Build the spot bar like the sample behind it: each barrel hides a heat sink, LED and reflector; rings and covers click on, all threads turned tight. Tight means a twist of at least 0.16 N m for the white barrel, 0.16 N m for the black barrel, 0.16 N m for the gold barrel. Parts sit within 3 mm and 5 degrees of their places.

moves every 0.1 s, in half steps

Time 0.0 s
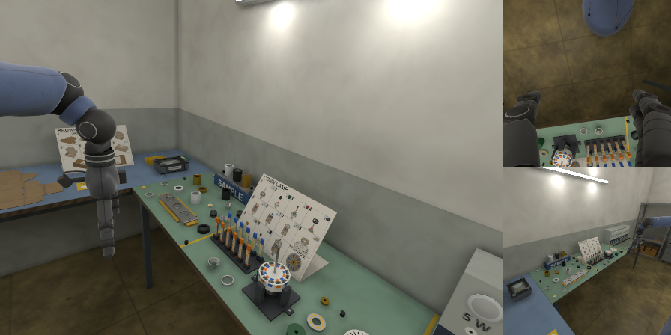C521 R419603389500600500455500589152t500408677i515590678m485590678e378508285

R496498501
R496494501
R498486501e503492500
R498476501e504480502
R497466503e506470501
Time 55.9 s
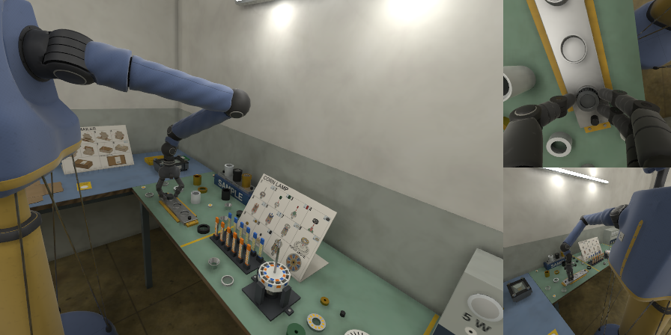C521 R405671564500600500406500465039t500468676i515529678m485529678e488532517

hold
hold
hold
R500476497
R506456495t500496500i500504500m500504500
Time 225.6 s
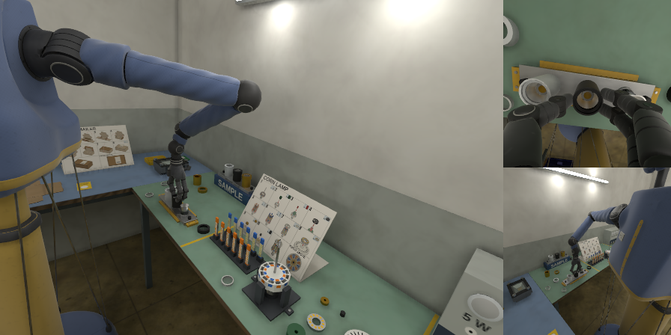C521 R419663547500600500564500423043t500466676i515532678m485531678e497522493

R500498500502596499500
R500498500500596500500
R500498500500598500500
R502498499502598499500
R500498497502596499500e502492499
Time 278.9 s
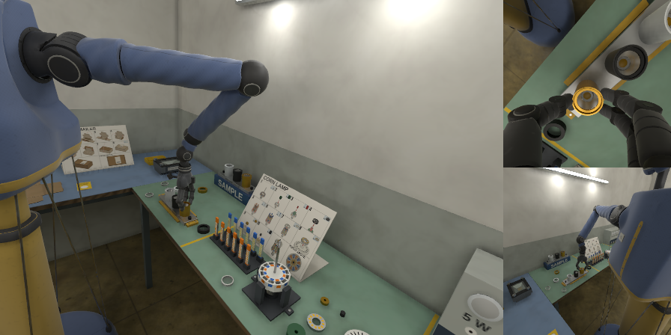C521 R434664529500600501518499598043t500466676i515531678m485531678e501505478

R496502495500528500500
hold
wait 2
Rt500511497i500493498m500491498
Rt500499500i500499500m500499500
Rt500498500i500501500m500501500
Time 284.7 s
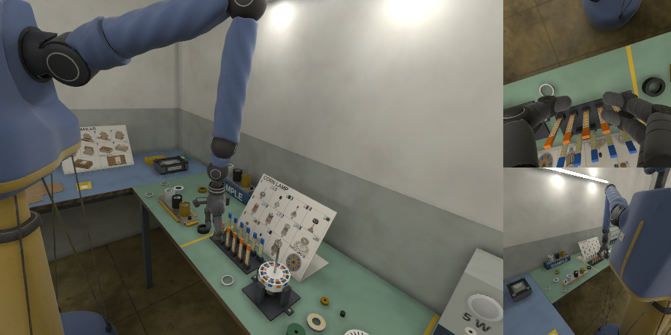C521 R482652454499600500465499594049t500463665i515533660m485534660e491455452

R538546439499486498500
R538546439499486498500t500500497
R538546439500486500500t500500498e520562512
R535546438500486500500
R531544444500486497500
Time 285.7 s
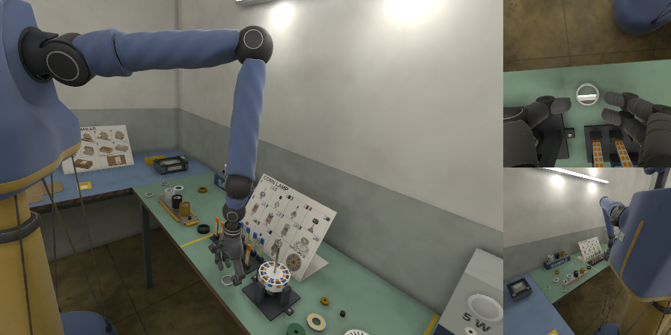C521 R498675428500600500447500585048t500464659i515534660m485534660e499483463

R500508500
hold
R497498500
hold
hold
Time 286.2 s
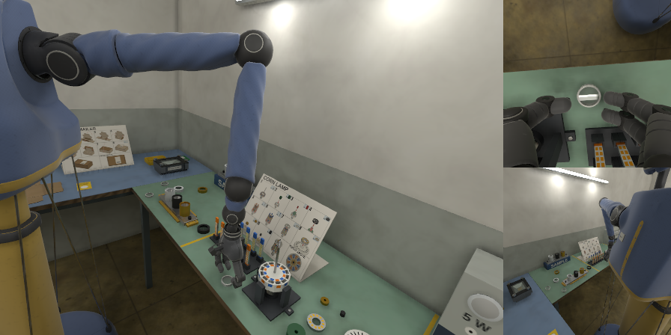C521 R498676428500600500447500585048t500464659i515534660m485534660e500485463

hold
R498498501
R498498504
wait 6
R496508498
R493518495
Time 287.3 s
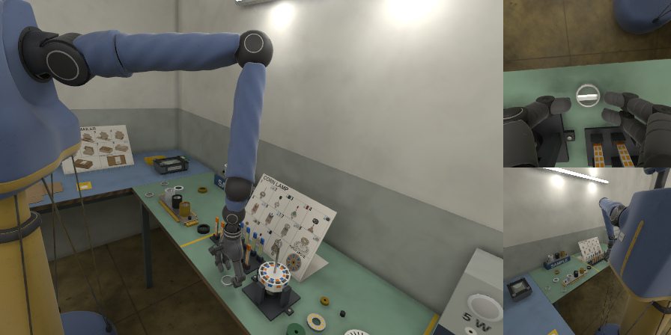C521 R498677429500600500447500585048t500464659i515534660m485534660e500485464

R495524497e505544519
R499522498e505540525
R497516500
R497508500
R497504500
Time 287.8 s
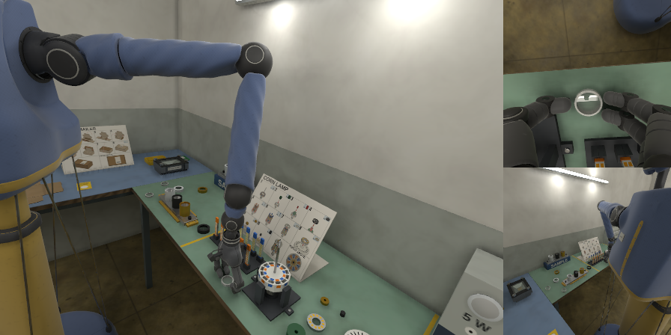C521 R497683428500600500447500585048t500464659i515534660m485534660e501493467

hold
hold
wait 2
Rt500504500i500495500m500495500
hold
Rt500504500i500495500m500495500
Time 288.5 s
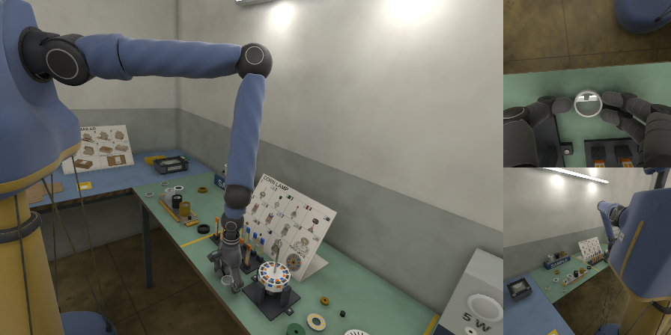C521 R497683428500600500447500585042t500467659i515531660m485531660e501493467

Rt500506500i500495500m500495500
Rt500501500i500499500m500495500
Rm500499500
Rt500502499i500498499m500499499
Rt500505498i500496498m500498498
Rt500504499i500497499m500498499
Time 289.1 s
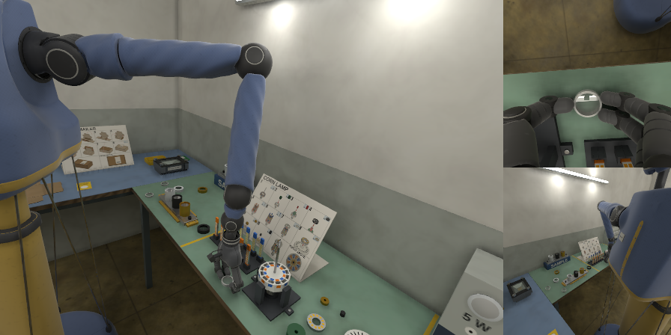C521 R497683428500600500447500585038t500469659i515529660m485528660e501493467

Rt500504499i500497499m500497499
hold
hold
R499488498
R498480501
R492474509500496500500t500504498i500496499
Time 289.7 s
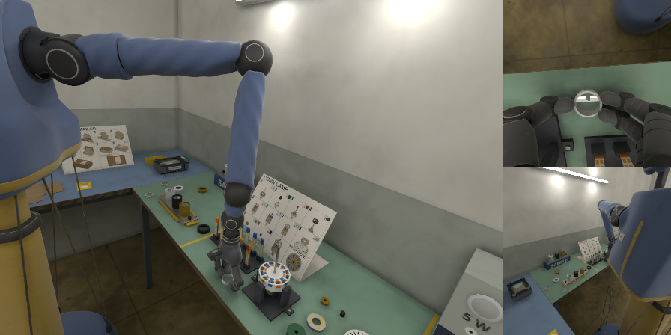C521 R497681428500600500446500584037t500469659i515529660m485528660e501491467

R482470522500494500500
R468464544500490500500m500496499
R456460567500486500500
R448458578500484500500
R444460584500482500500t500505498
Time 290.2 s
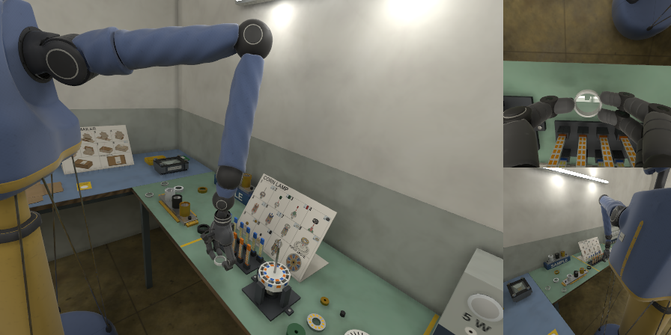C521 R487671444501600500437500577037t500469658i515529660m485528660e499478465

R444462587498480501500i500496499
R444462587500480503500e491464489
R444462587501482502500e491470489
R444462587500482500500e492478493
R443462585500480500500
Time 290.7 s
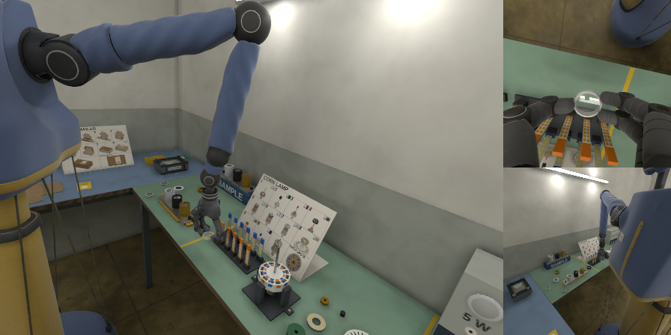C521 R472661467501600500424501565037t500469658i515529660m485528660e496467462

R444462587501480502500
R441468586501480502500
R441472586500480500500
R443476588500482500500
R442480591498482501500
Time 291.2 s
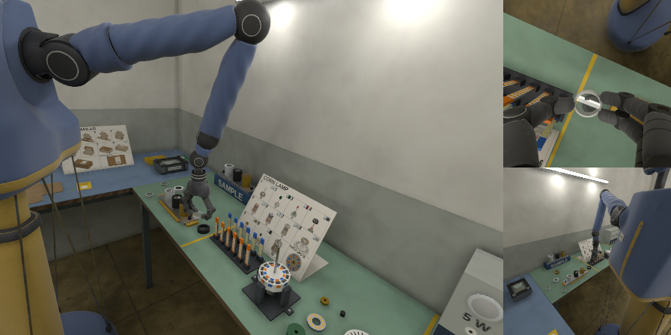C521 R457653491500600500413500550037t500469658i515529660m485528660e496466464

R439486590498480501500
R441490589500480500500e514558517
R439496590500480500500e516572520
R441500592500480500500
R439504590500480500500
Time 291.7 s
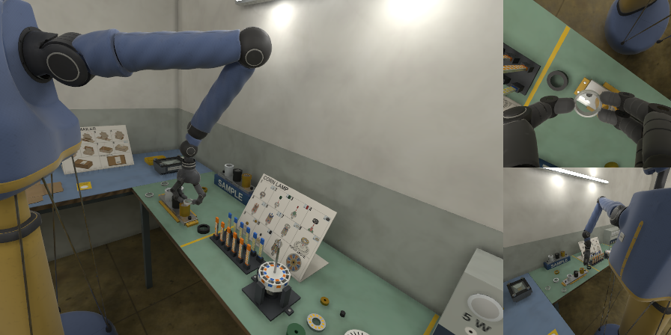C521 R441652516500600500405500532037t500469658i515529660m485528660e499482469

R439504590500480500500
R439504590502480499500
R441502589502478499500
R440504588500478500500
R441504589500480500500
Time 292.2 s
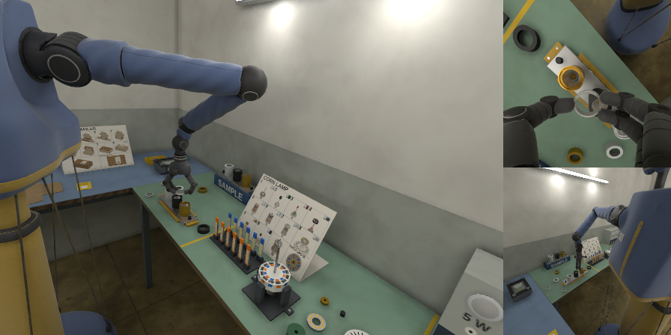C521 R425654540499600500401499513037t500469658i515529660m485528660e500509482

R439504590502480499500
R441506589500480497500
R443508585499482498500e471594572
R446510580500484500500
R455510565502486499500
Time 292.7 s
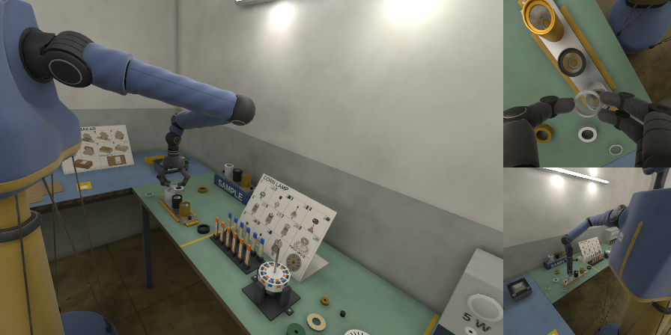C521 R410656563499600500400499496037t500469658i515529660m485528660e493536500

R464512550502488499500
R473510537502490499500
R482510525
R487510513502496499500
R492508506
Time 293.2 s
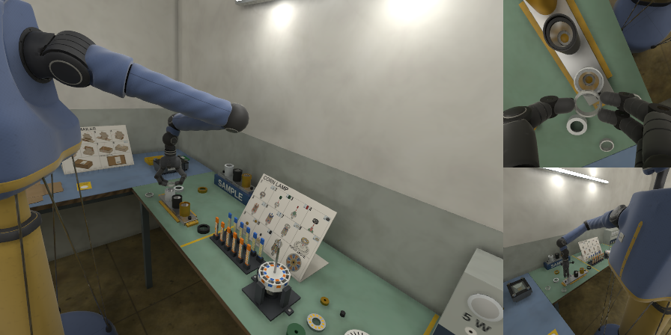C521 R404660572500600500401500489037t500469658i515529660m485528660e488546509

R497504500
hold
hold
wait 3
R497496497
R498496494
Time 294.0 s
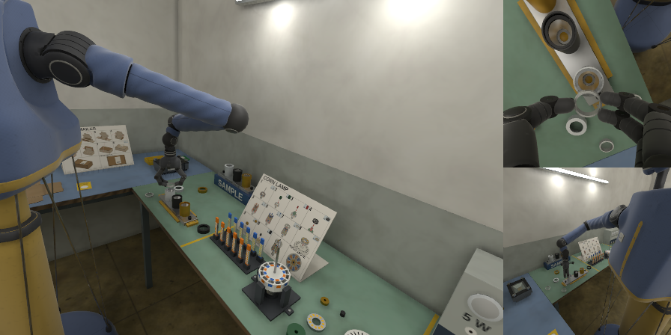C521 R404660571500600500401500489037t500469658i515529660m485528660e488546509

hold
hold
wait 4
R500498487
R500498474
R502498468
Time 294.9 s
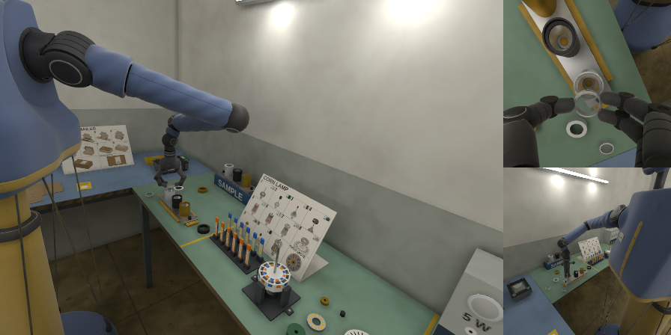C521 R405661569500600500401500489037t500469658i515529660m485528660e489545507

R502500468
R501504476
R499508486
R498508491
R497506497
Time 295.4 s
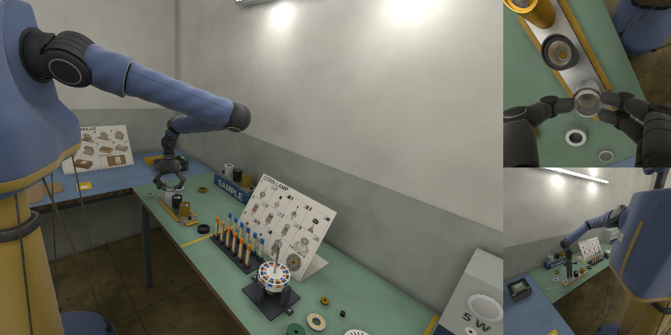C521 R405663564500600500401500489037t500469658i515529660m485528660e490544505

R499502498
hold
hold
hold
Rt500502499i500498499m500498499
Rt500499500i500499500m500499500
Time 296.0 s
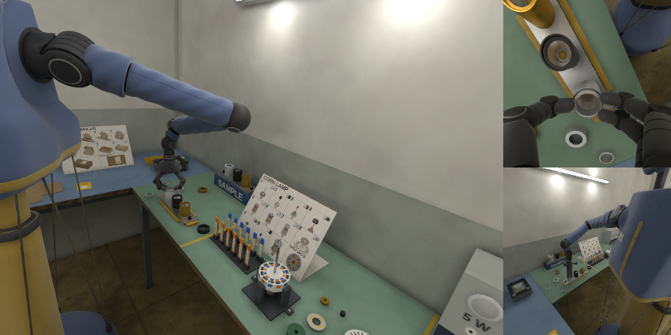C521 R405663564500600500401500489038t500468658i515529660m485528660e490544505

Rt500498500i500502500m500502500
Rt500498500i500503500m500503500
Rt500497500i500504500m500505500
Ri500504500m500504500
Rm500503500
hold
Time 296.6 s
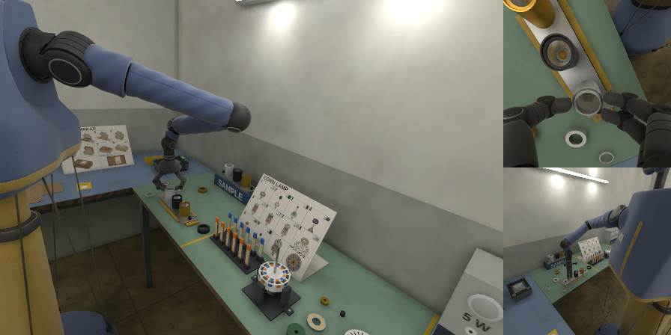C521 R405663564500600500401500489047t500465659i515534660m485534660e490544505

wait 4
R494482499t500499500m500501500
R488466502500496500500
R469460510500486500500
R447466517499474498500
R434482523499468498500e471524562
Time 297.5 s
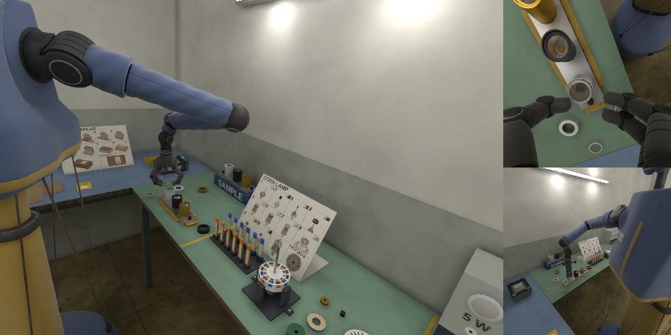C521 R400656566500600501402500479048t500464658i515534660m485535660e488546510

R428500525498468501500e467514571
R426520526500466500500e463508579
R428540522500466500500e459504582
R435550522500470500500e459502577
R444552520500474500500e461508563
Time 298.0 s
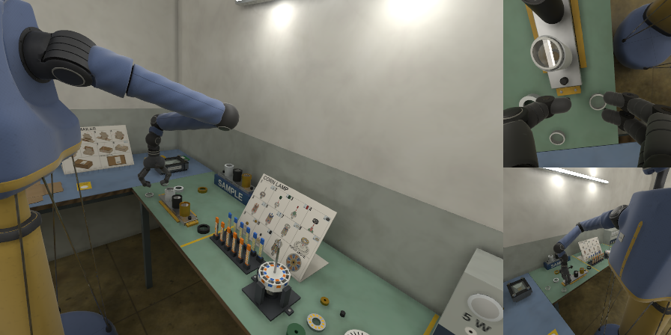C521 R381664573500600500413500450048t500464658i515534660m485535660e476550532

R454546514500478500500e467518542
R465538508500484500500e476522525
R478530505500490500500
R484524503501494502500
R491518502501496502500
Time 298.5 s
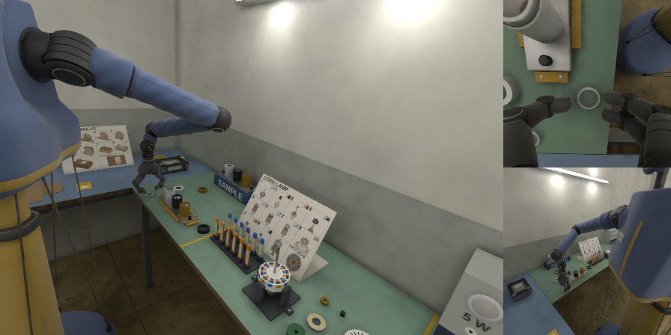C521 R373675576500600500421500439048t500464658i515534660m485535660e469555540

R496512498
hold
hold
hold
hold
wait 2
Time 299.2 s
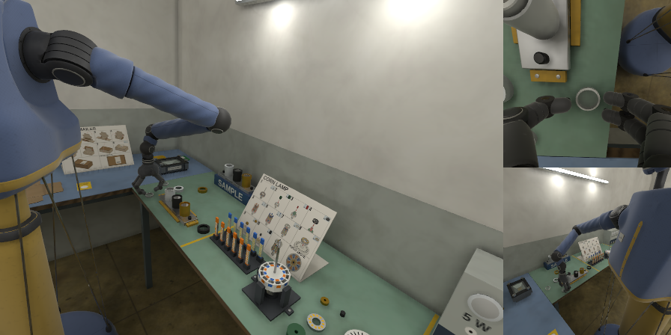C521 R372676576500600500422500438048t500464658i515534660m485535660e469556539

R497508500
R496518501
R496520501
R498518501
R499514498
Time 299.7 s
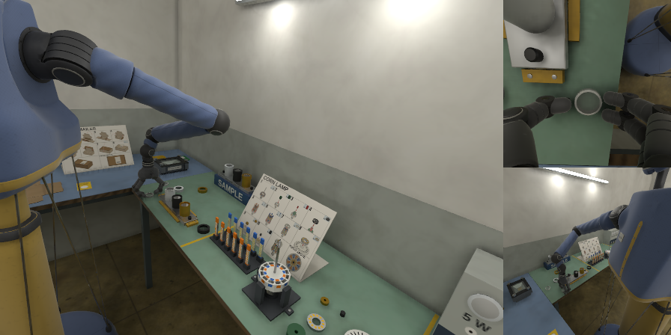C521 R372682577500600500422499438048t500464658i515534660m485535660e467558539

R499508498
R499502498
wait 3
Ri500501500
hold
hold
Rt500505500i500495500m500495500
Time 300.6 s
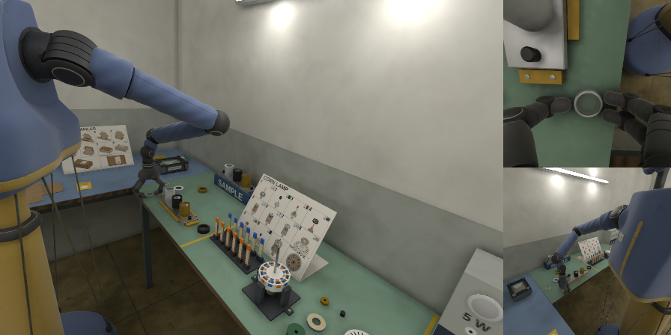C521 R372682577499600500422499438048t500464659i515534660m485535660e467559539

hold
Rm500495500
Rt500505500i500495500m500495500
Rt500501500i500500501m500495500
Rm500500501
Rt500502499i500498499m500499499
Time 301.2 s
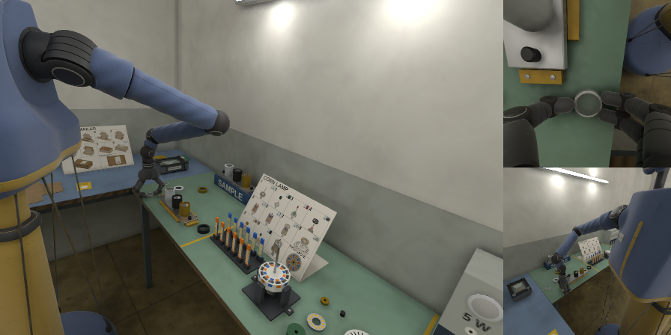C521 R372682577500600500422499438038t500469659i515530660m485529660e467559539

Rt500504498i500497499m500498499
Rt500505498i500496499m500497499
Ri500496499m500497499
Rt500505499m500496499
Ri500496499
hold
Rt500505498i500495499
hold
R499494498
R499486498
R502474496
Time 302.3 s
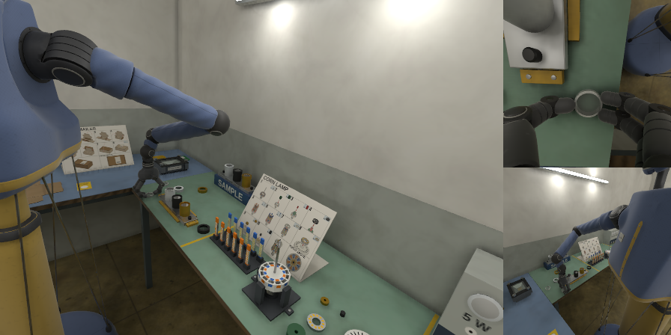C521 R372681577500600500422500438037t500470659i515529660m485529660e467558539

R509464492502502499500
R521448485500504500500
R539432476500506500500
R553420470500508500500
R559418465499508498500e555434447
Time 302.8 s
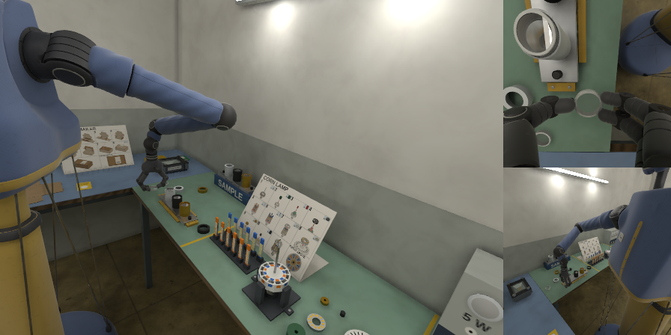C521 R381667572500600501419500441037t500470659i515529660m485529660e476548532

R559424465499508498500e551432446
R554436469499508498500
R550458470497508500500
R547478472498506501500
R554498469500508500500
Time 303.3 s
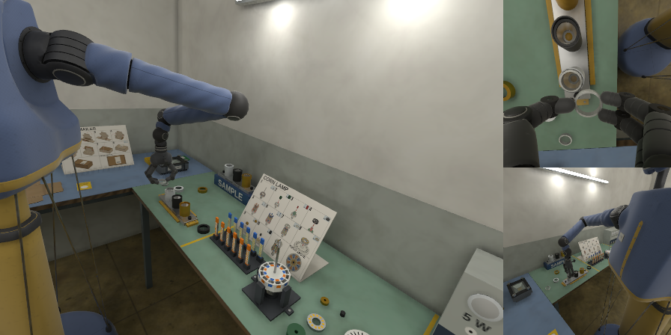C521 R396653564500600500415500447037t500470659i515529660m485529660e488534518

R568512460500510500500
R571518458500510500500
R563518464500508500500
R549516471500506500500
R535512479500504500500
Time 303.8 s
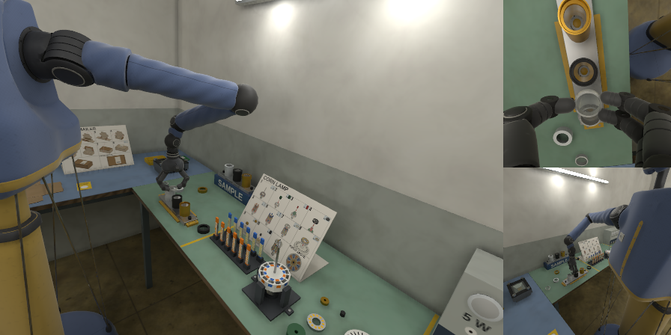C521 R413658555500600500411500454037t500470659i515529660m485529660e495525501

R521510488500504500500
R509510492
R503508495
hold
R497498497502500499500
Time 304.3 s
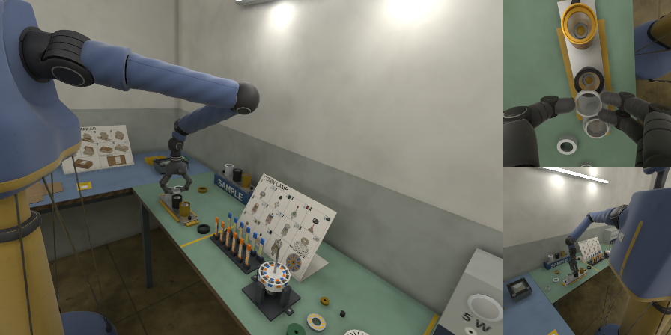C521 R417661554500600500410499456037t500470659i515529660m485529660e496524498

hold
hold
hold
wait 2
R503498487
R508498478
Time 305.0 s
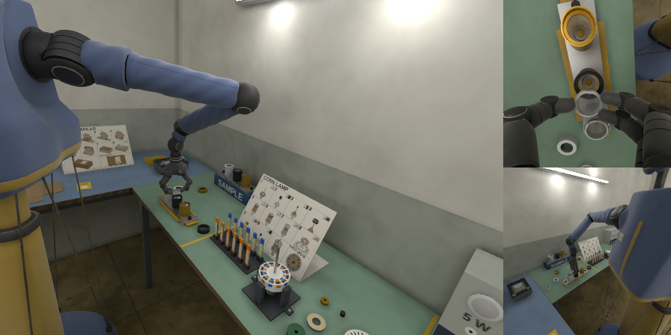C521 R417661552500600500410500456037t500470659i515529660m485529660e496524497

R510500471
R510500471
R508504478
R506508488
R501508494
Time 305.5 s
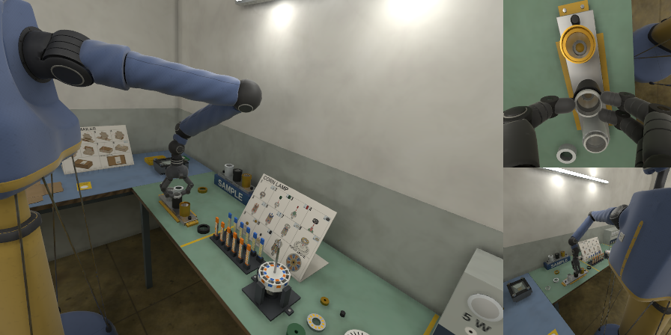C521 R420663547500600500410500455037t500470659i515529660m485529660e497521493

R499506498
hold
hold
hold
Rt500503499i500497499m500497499
Rt500501500i500499500m500499500
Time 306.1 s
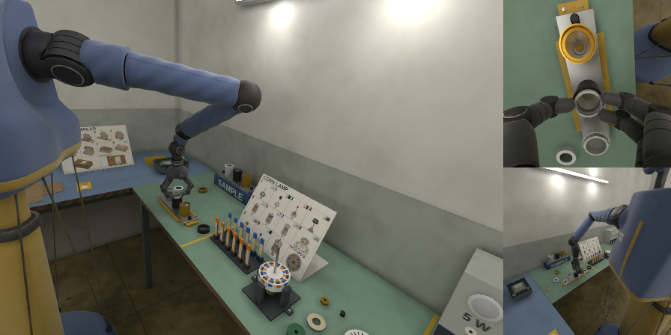C521 R420664547500600500410500456037t500469659i515529660m485529660e497522493

Rt500499500i500501500m500501500
Rt500498500i500502500m500502500
Rt500497499i500504500m500504500
Rt500497500i500504500m500504500
Rt500498500i500504500m500504500
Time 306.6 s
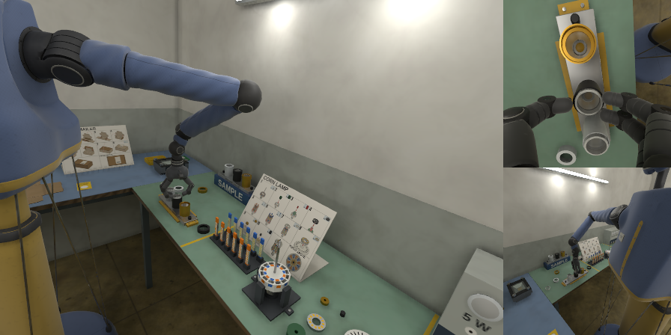C521 R420664547500600500410500456044t500466659i515533660m485532660e497522493

Rm500503500
hold
hold
Rt500499500i500499500
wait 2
R496482501i500501500
R492466509500502500500i500501500
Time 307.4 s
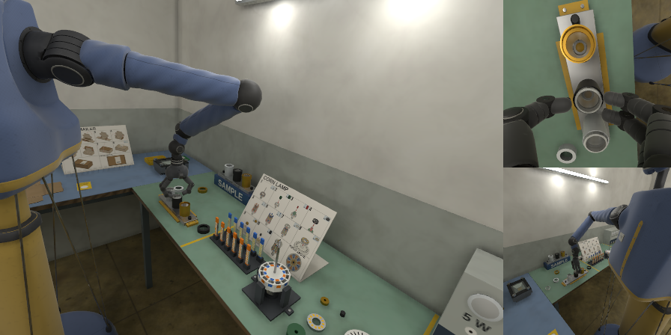C521 R420661547500600500410500456047t500464659i515534660m485534660e497521493

R480460532500506500500
R467464555500508500500
R455468575499510498500
R450474584499512498500e475536577
R451486586500512500500e469534579
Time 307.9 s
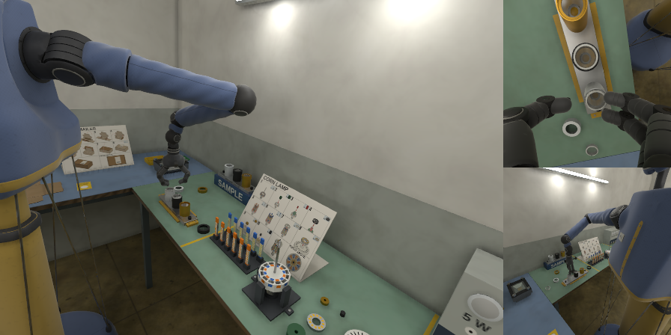C521 R410653565500600500407500464048t500464659i515535660m485534660e493527506

R452500583500512500500
R453516582500512500500
R453526585502512499500
R453532585502512499500
R452536583502512499500
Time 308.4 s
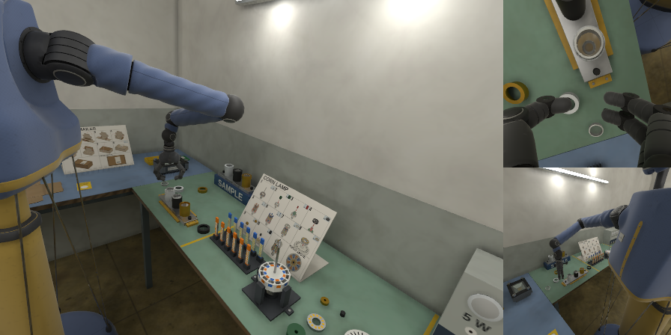C521 R397660589500600500403499475048t500464659i515535660m485534660e482539527

R452538583502512499500e449542570
R453538582502512499500e447536568
R457536577502512499500
R460532571502510499500
R467528558503508500500
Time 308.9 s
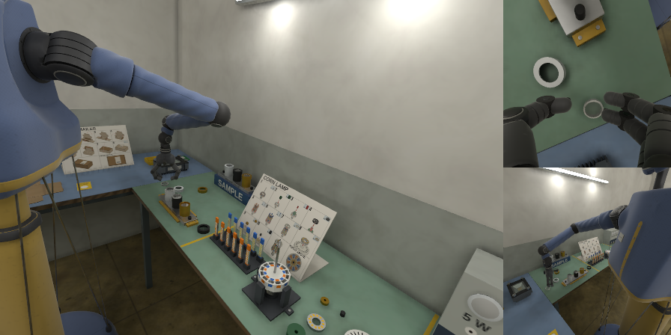C521 R385670610500600499401500485048t500464659i515535660m485534660e467550545

R473522545503506500500
R480518532503506500500
R486516521
R492514509502502499500
R497510503
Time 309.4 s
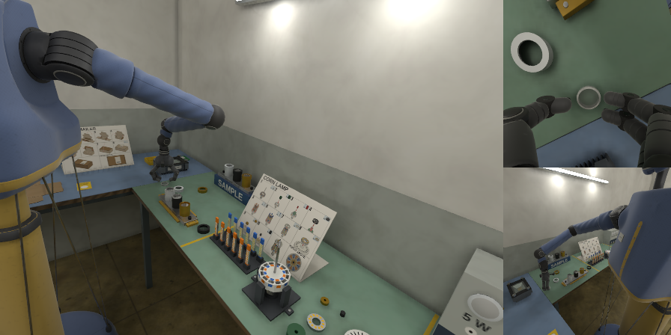C521 R381676617500600500401500489048t500464659i515535660m485534660e460555551

hold
hold
hold
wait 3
R497508497
R496518498
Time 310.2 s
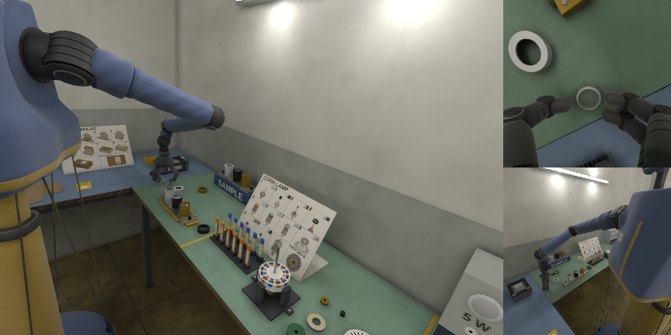C521 R381677617500600500401500489048t500464659i515535660m485534660e460555551

R496520498
R499518498
R497514497
R497508497
hold
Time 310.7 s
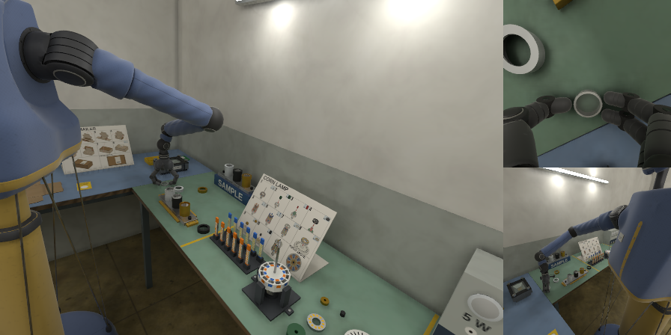C521 R381682617500600500401500489048t500464659i515535660m485534660e459558551

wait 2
Ri500500501
hold
Rm500501501
Rm500500501
hold
R499500498t500503500i500495500m500496500
Rt500504500m500495500
Ri500495500m500495500
Rt500506500i500495500m500495500
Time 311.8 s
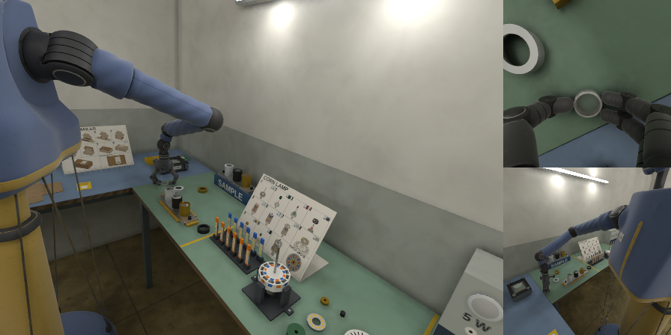C521 R381682617500600500401500489041t500468659i515531660m485531660e459558551

Ri500495500m500495500
Rt500499500i500500501m500499500
Rt500501499i500499500
Rt500503498i500497499m500498499
Rt500505498i500496499m500496499
hold
Ri500496499m500496499
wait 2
R499490498t500505498i500496499
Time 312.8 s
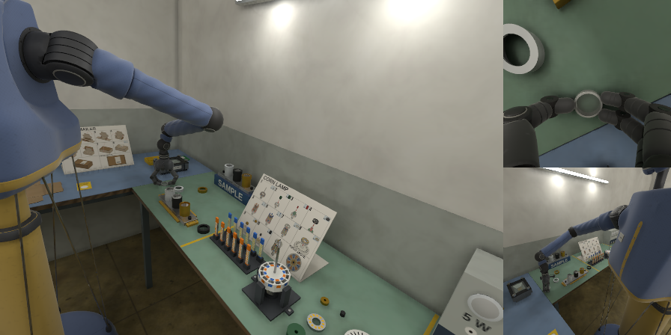C521 R381682617500600500401500489037t500470658i515529660m485529660e459558551

R500482497
R504472489500498500500
R511468476
R523460455500496500500
R535452438500492500500e550462457
